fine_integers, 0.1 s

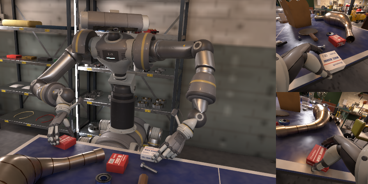R 680 -20 27, 17 44 -88, 97 -21 9, 75, tips 13 -4 105, 18 83 106, 3 84 105, -10 84 102, -24 85 87. L 650 361 23, -2 -65 -76, -100 3 0, 76, tips 13 4 105, 20 -84 106, 5 -84 105, -8 -34 55, -18 -32 50. Camera 1476 498 481, -93 -26 -26, -28 96 5
68004,-1975,2671,-21875,-18127,-6206,7535,1261,-434,10461,1765,8296,10588,337,8425,10529,-1043,8417,10220,-2371,8547,8707,65000,36108,2257,17875,-18353,6544,7558,1272,425,10487,1989,-8390,10573,521,-8398,10524,-830,-3363,5543,-1767,-3236,5019

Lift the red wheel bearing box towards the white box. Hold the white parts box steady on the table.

68071,-1771,2109,-21880,-18119,-6226,7520,1261,-381,10458,1771,8472,10566,334,8406,10533,-1048,8312,10223,-2363,8505,8685,64917,35758,1757,17895,-18348,6553,7152,1271,81,10495,1988,-8161,10613,523,-8209,10525,-830,-3363,5440,-1766,-3332,4974
